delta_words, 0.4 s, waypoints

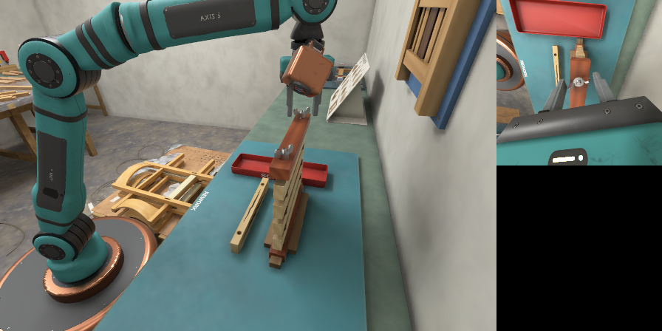R 122 213 571, 0 100 0, 100 0 -4, 51. Camera 1270, -2 54 84, 100 4 0

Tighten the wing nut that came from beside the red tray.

R right 0 ccw 57
